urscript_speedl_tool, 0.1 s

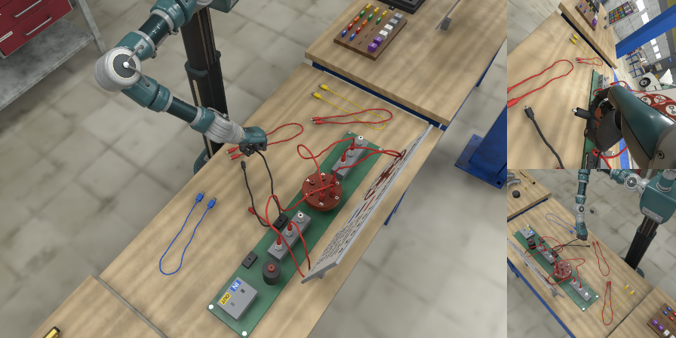R -49 1207 818, 15 97 -18, 81 -2 59, 0, tips 17 36 106, 21 54 109, 6 45 62, -10 43 56, -22 42 51. Base. Camera 2181, -4 85 53, 100 5 0

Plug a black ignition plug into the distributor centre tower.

speedl(in_tool([-0.059, 0.056, 0.019, -0.05, -0.53, -0.10]), a=5)
rq_move(255)
set_thumb([0.000, 0.000, 0.000])
set_index([0.000, 0.000, 0.000])
set_middle([0.000, 0.000, 0.000])
set_ring([0.000, 0.000, 0.000])
set_little([0.000, 0.000, 0.000])
set_base([0.000, 0.000, 0.00])
